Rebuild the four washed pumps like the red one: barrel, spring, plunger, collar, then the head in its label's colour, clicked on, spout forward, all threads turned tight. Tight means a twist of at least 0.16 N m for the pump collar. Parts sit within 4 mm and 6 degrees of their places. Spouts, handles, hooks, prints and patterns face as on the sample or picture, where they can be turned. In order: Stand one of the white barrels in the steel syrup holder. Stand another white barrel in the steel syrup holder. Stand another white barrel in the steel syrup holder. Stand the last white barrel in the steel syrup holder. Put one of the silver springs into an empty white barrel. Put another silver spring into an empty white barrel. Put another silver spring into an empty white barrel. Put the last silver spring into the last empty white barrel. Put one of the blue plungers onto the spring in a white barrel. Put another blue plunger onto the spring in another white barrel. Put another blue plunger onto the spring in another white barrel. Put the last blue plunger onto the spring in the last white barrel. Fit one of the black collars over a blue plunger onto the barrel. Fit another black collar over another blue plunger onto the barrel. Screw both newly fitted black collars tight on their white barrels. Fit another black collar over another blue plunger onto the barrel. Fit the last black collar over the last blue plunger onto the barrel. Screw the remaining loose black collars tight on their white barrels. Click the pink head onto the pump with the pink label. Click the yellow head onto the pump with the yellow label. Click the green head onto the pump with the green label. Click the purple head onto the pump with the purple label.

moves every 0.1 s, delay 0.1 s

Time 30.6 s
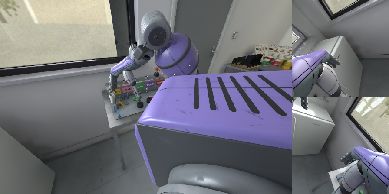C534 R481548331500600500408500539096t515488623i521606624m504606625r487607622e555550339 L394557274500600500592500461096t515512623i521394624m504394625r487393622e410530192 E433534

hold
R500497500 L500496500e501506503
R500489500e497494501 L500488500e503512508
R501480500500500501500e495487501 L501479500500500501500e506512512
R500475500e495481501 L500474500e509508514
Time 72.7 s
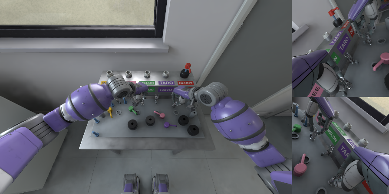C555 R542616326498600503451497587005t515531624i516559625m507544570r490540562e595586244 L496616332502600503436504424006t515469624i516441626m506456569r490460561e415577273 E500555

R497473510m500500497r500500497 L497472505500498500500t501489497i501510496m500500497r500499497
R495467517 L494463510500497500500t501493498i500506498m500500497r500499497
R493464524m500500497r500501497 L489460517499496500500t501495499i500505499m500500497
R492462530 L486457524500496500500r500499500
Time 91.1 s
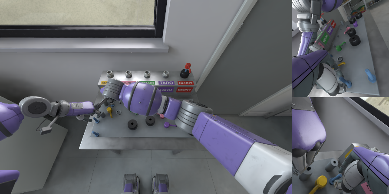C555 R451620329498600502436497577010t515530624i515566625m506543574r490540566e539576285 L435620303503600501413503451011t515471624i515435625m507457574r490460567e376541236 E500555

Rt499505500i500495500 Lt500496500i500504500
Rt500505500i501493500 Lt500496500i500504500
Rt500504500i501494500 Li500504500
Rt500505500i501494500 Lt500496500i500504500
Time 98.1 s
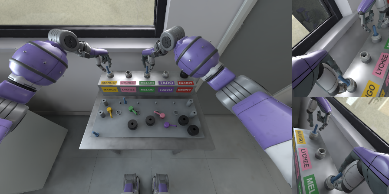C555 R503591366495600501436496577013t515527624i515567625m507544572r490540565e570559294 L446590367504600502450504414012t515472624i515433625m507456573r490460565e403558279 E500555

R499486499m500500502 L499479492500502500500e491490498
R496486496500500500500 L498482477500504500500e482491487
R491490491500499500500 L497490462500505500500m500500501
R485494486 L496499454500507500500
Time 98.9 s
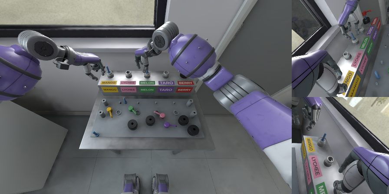C555 R492589356496600500433497574013t515527624i515567625m507544574r490540566e568560294 L444586338504600502436504423012t515473624i515433625m506457574r490460566e386553258 E500555

R475518476501496500500 L496515449500511500500
R476519476500496499500 L496515451499511500500
R476519477500496499500 L495516451499511501500
R477520477500496499500 L495518452500511501500
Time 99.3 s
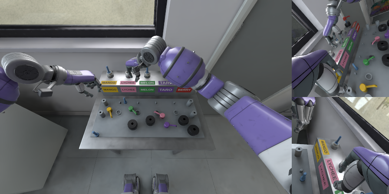C555 R482596346497600501429497570013t515527624i515567625m507544574r490540566e564565292 L442592317503600502425503434012t515473624i515433625m506457574r490460566e377542242 E500555

R478518478500496500500 L496519452500510500500
R480517480500496500500 L496520452499509500500
R482514483 L496520455499508500500
R485512485500498500500 L497520460500507500500
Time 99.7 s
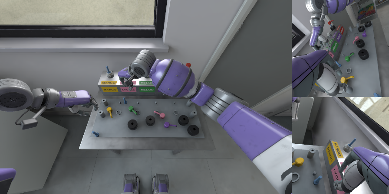C555 R474603338497600501425497566013t515527624i515567625m507544574r490540566e560570290 L440600297502600501417503445012t515473624i515433625m506457574r490460566e374523233 E500555

R489509489 L497517468500506500500
R491508491500499499500 L498514475
R493505493500499500500 L499509483500502500500
R495503496 L500506489500502500500
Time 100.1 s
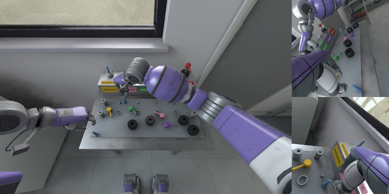C555 R470606334498600501424498565013t515527624i515567625m507544574r490540566e558572289 L439606286502600502414503449012t515473624i515433625m506457574r490460566e375516232 E500555

R497502498 L499503494
hold
hold
hold
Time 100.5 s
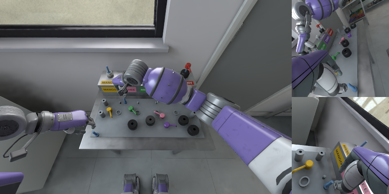C555 R469607333497600501424497565013t515527624i515567625m507544574r490540566e557572289 L439607285502600502413503451012t515473624i515433625m506457574r490460566e375515232 E500555

R501504500501500499500 L500506502
R501510500 L500513502499500500500
R500516500 L500521501
R500518500 L499524500
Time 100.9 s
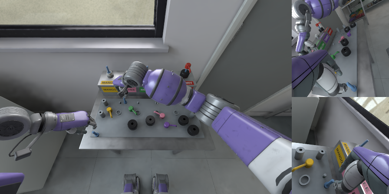C555 R469610333498600502424498565013t515527624i515567625m507544574r490540566e557573288 L439611285502600501413502451012t515473624i515433625m506457574r490460566e374520232 E500555

R500519500 L500522500
R500519500 L500517500
R500516500 L500511500
R500513500 L500507500
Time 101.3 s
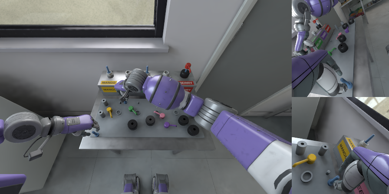C555 R469618333498600502424498565013t515527624i515567625m507544574r490540566e557576286 L439619285502600501413502450012t515473624i515433625m506457574r490460566e374527233 E500555

L500504500
hold
R500500500
hold
Rt500502500i500498500 Lt500499500i500503500
Rt500505500i500496500 L500500501t500496500i500505500
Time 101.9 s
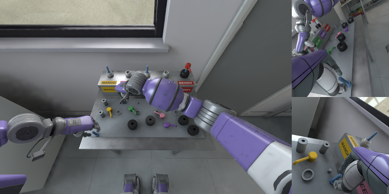C555 R469620333498600502424497565012t515528624i515566625m507544574r490540566e557577285 L439620285502600501413502451012t515473624i515434625m506457574r490460566e374528233 E500555

L499500502i500505500
Rt500504500i500496500 Lt500497500i501505500
Rt500504500i500496500 Lt500497500i501505500
Rt500504500i501496500 Lt500497500i501505500
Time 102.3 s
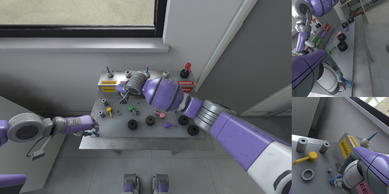C555 R469620333498600502424497565004t515533624i515562625m507544574r490540566e557577285 L439620286502600501413502450005t515468624i516440626m506457574r490460566e374528233 E500555

Rt500504500i501496500 Li500505500
Rt500504500i501496500 Lt499497500i500505500
Rt500504500i500496500 L500499500t500497500i500503500
R500497500t500503499i500497499 L500496500t500497499i501505498
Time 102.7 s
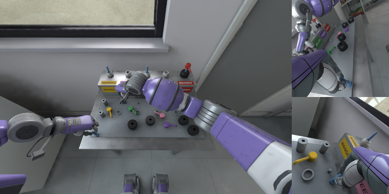C555 R469620333498600502424497565000t515536625i516558626m507544574r490540566e557577285 L439620286502600501413502451001t515466624i516444626m506457574r490460566e374528233 E500555

R500492500t501507497i501493497m500500498r500501498 L501492502t501492497i502509496m500500497r500499498
R501485501t501512495i502488495m500500497r500500497e503492505 L504487508500498500500t501488496i502513495r500500497
R504479502500501500500i502489496m500500497r500500497e505490507 L507484515500497500500m500500497r500500497
R508472505500503500500t501512496m500500497r500500497 L512480525500496500500m500500497r500500497
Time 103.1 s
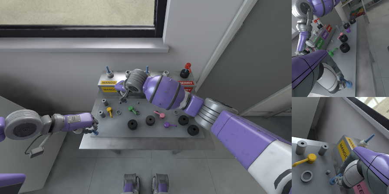C555 R470614334498600502424497565000t515538624i516557625m507544571r490540563e558574287 L440615289502600501414502449000t515466624i516446625m506457571r490460563e374528233 E500555

R513468507499504500500m500500497r500500497 L515478534500495500500t502490497i502510496m500500497r500500497
R520465511500504500500m500500497r500500497 L517477539500493500500t502494498i501506498m500500497r500500497
R526466514500505500500 L519477543500492500500t502495499i501504499m500500497r500499497e509539521
R531468517500506500500m500500497r500501497 L520477545501491500500t501495499m500500497
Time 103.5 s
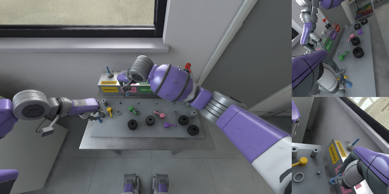C555 R478601338498600502429497570000t515538624i516557625m507544568r490540560e563569290 L447606304502600501419502441000t515466624i516445626m506456567r490459559e376541238 E500555

R534470519500507500500 L521477547501491500500m500499498r500499499
R537472521500507500500m500500497r500501498 L521478546500490500500
R538477520499506500500 L520479546500490500500
R540480521500506500500m500501498r500501499 L520480545501490501500i501506498
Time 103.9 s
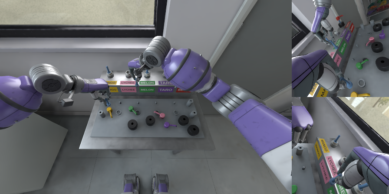C555 R492589346498600502435497576000t515538624i516557625m507544564r490542557e572564291 L455597323502600501428502430001t515466624i517445626m506456566r490458558e385556253 E500555

R541482522500507499500 L521480546501490501500t501494498i501507497
R543483523500507499500e522485499 L521479547501490500500t501493498m500500499r500499500
R542486523500507500500e521485498 L520480546500491500500t501491498i501508497r500499499
R542489522500506500500 L520481546500491500500t501490497i501509497m500500498
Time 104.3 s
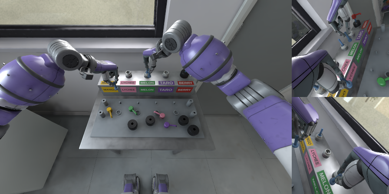C555 R510582355499600502443497582000t515538624i516557625m507545563r490542556e580558290 L464588342502600501438502421000t515466624i517445625m506455565r490458558e398561271 E500555

R540490521500505500500 L521481546501492500500t501489496i501511496r500499498
R536493519500505500500 L519484542501493500500t502488496i502512495
R531495517500504500500 L516486536501494500500
R524497513 L512490528501496500500
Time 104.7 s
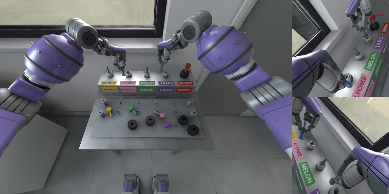C555 R525579363499600502449498586000t515538624i516557625m507545563r490542556e586555289 L472581360502600501447502415000t516465624i516446625m507455564r490457556e412559286 E500555

R518498510501502500500 L509492522501497500500m500500499
R512499507 L506496515t501493498i501508497
R507500504 L504498508t501496499i501505499
R503500501 L502499503m500500502r500501501
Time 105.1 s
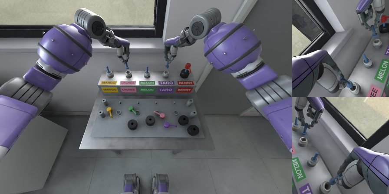C555 R530579366499600503451497587000t515538624i516557625m507545563r490542556e587554288 L475579367502600502449502414000t516465624i516445625m507455563r490457556e418556290 E500555

R501500500 Lr500501502
Lm500500502
hold
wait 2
R500506499500500502500 L499506501
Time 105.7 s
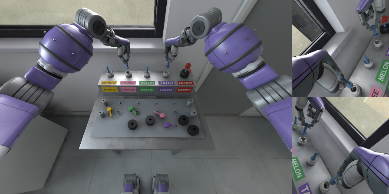C555 R531579366499600503451497587000t515538624i516557625m507545563r490542556e588554288 L475579367502600502449503414001t516466624i517445626m507455565r490458558e418556290 E500555

R501513498500500503500 L498512501501499499500
R501520498 L497520501501499498500
R501522499500500501500 L497521501501500498500
R500519500 L498520501
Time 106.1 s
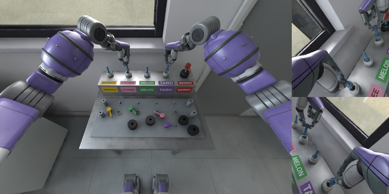C555 R531585366496600503451495587000t515538624i516557625m507545563r490542556e588558286 L474586367504600503450504414001t516466624i517445626m507455565r490458558e417560288 E500555

R500515500 L500514500
R500509500t502511496i501489496m500500499r500501499 L501509500
R500506499 L500506500
R500503500 L500504500m500500501r500500501
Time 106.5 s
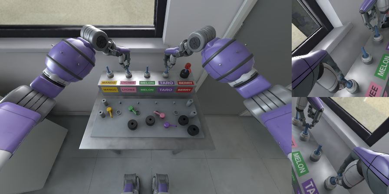C555 R531590366496600503451495587000t515538624i516557625m507545563r490543556e588560285 L474590368504600503450505414000t516466624i517445626m507455565r490458558e417562287 E500555

Lt501495499i500506498
Lt501493498i501507497m500501500
Lt501492498i501509497m500500498r500500499
Lt501490497r500500498
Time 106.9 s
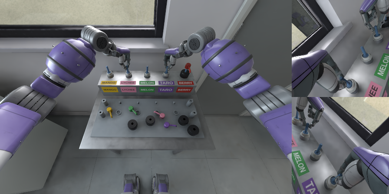C555 R531590366496600503451495587000t515538624i516557625m507545563r490543555e588560285 L474590368504600503450505414000t516465624i516446626m507456565r490458558e417562287 E500555

R500500500t502514495i502486495 L500502500t502487496i502513495
R500502500t502516494i503484493 L500504500t502483494i503517493m500500499
R500504500 L500506500r500499499
R500506500 L500506500t502482494i503518493
R500507500i503484494 L500507500
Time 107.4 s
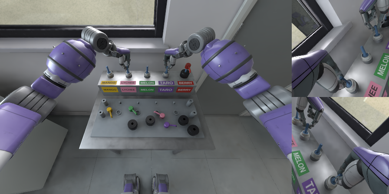C555 R531591366496600503451495587000t515538624i516557625m507545563r490543555e588560285 L474591368504600504450505414000t516465624i516446625m507455564r490457556e417562287 E500555

hold
hold
Rt501510497i501489496 Lt501489496i502512495
Rt500502499i500497499 Lt500497499i500503499
Rt500499500i500501500 Lt500501500i500499500
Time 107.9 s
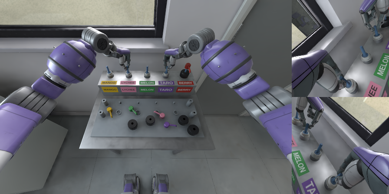C555 R531591366495600504451495587000t515538624i517557625m507545562r490543555e588560285 L474591368504600504450505414000t516465624i516446626m507455563r490457556e417562287 E500555

Rt500499500i500501500 Lt500501500i500499500
Rt500498500i500502500 Lt501502500i500498500
Rt500496500i499503500m500500501r500500501 Lt501503500i500497500
Rt500495500i499504500m500500502r500498505 Lt500506500i499492500m500500502r500501502
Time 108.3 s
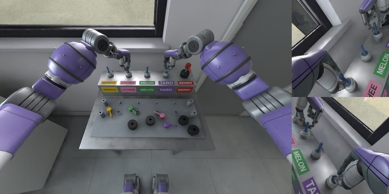C555 R531592366496600503451495587001t515536624i517559625m507545563r490543555e588561284 L474593367504600503450505414002t516467624i516444626m507455563r490457556e417563286 E500555

Rt500495500m500499507r500499505 Lm500501505r500501505
Rt500497501i499503501m500499504r500499505 Lt499502501m500501503r500501505
Rt500498501m499499507r500499505 Lt500499501m500501506r500501505
R500498500m499500505r500499505 L500499500m500500505r500501504
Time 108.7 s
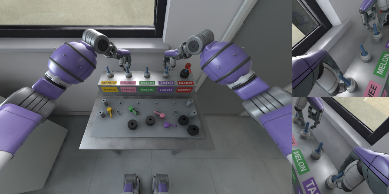C555 R531592366496600503451495587008t515531624i515564626m507544568r490542561e588561284 L474593367504600503450505414010t515472624i515437626m507456567r490458561e417563286 E500555

R500494500m500500505r500499503 L499494500m500500505r500502504
R500487500r500499502 L500487500r500501503
R500478500 L500477500m499500502
R500473500 L500474500
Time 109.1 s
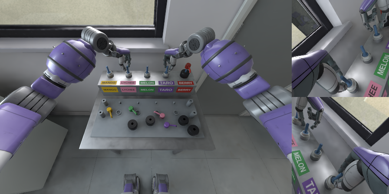C555 R531589365496600503451495587009t515530625i515564626m507544574r490540566e588559285 L474589367504600503450505414009t515471625i515437626m507457573r490460566e417561288 E500555

R500479500 L500479500e497488505
R500487500 L500487500
R500495500
hold
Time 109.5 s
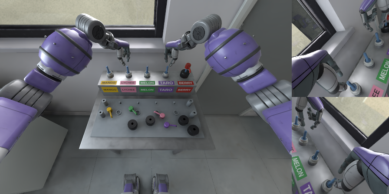C555 R531581365496600503451495587009t515530625i515564626m507544574r490540566e588556287 L474581367504600503450505414009t515471625i515437626m506457574r490460566e417557289 E500555

hold
hold
Lt500502500i500496501m500500502
Lt499512502i500484502m500501514r500502508
Lt499527501i502470501m499485536r499495532
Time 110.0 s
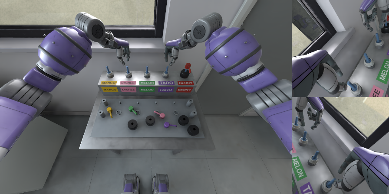C555 R531581366496600503451495587009t515530625i515564626m507544574r490540566e588556287 L474581368504600503450505414015t515474625i515430627m506458579r490460568e417557289 E500555

Lt500535498i502468498m498452546r498464552
Lt501529496i502475496m498440533r498436543
Li504487497m500459512r499449521
Li503495498m500481500r500469502
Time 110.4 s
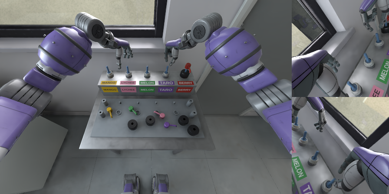C555 R531581366496600503451495587009t515530625i515564626m507544574r490540566e588556287 L474581368504600503450505414096t515511623i519395624m504400625r488403623e417557289 E500555

Lt500502500i503499500m500492500r500487498
Li501499500m500495500
hold
Rt500496501i500505501m499500504
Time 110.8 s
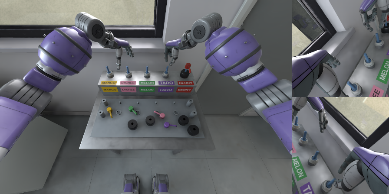C555 R531581366496600503451495587009t515530625i515564626m507544574r490540566e588556287 L474581367504600503450505414096t515512623i521395625m504394625r488393621e417557289 E500555

Rt500484502i500518502m499503519r500499511
Rt500470501i501530500m498524541r499510538
Rt500465498i504532498m497546544r497538552
Rt500474496i506523496m499557528r498564540
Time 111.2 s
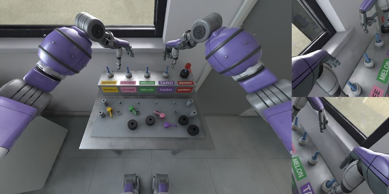C555 R531581366496600503451495587076t515496625i518598626m504577622r488562616e588556287 L474581368504600503450505414096t515512623i521395625m504394625r488393621e417557289 E500555

Rm500534509r499548517
Rm501519501r500526500
Rm500507500r500512498
hold
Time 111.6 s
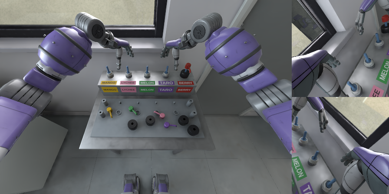C555 R531581366496600503451495587096t515488623i521605624m504605626r488604622e588556287 L474581368504600503450505414096t515512623i521395625m504394625r488393621e417557289 E500555

hold
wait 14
R501497498500499500500t500511502i500490502m500495500r500495500 L502501496t500496501i500505501m500505500r500506500
R502494495500498500500t500516502i500484502m500490500r500490500 L504504492t500490501i500511501m500511500r500511500
R504495486500496500500t500516501i500485501m500489500r500489500 L507508486500499500500t500488501i500511500m500512500r500513500
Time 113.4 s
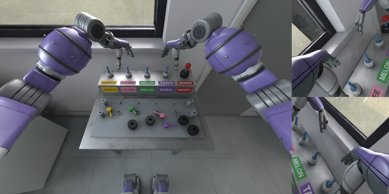C555 R531580365496600503449495586086t515497624i521596626m504601626r488601622e589556286 L475582366504600503450505414091t515507624i521402627m504400625r488400621e416558288 E500555

R507501477500494500500t500512500i500489500m500489500r500489500e519499487 L510511480t500487500i500507499m500512500r500513500
R511508467500490499500t500504500i500497500m500489500r500489500 L516514471499498500500t500488500i500507499m500512500r500512500
R513513460499487499500t500504500i500496500m500490500r500490500 L519518464499497501500t500498500i500501500m500501500r500505500
R514518456499483499500m500495500r500496500 L522521458499497501500t500492500i500506500m500502500r500504500
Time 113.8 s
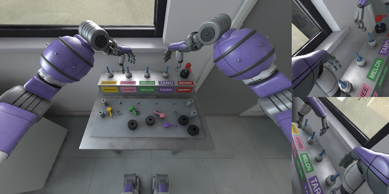C555 R535581354496600503441496580065t515507625i521586626m504588626r488588622e599556278 L480586357504600503452504413066t515493624i521412625m504413625r488414621e415563284 E500555

R515521455499481500500t500502500i500500499m500500499r500497500 L523522456499497501500t500496500i500504500m500504500
R515523455499480499500t500508500i500497500m500499500 L524523454499496501500i500504500m500505500
R515523456499480499500t500501500i500499500 L525524454499496501500t500497500i500502500m500502500
R514524457499480499500t500507500i500494500m500496500 L525523454499496501500t500489500i500506500m500502500
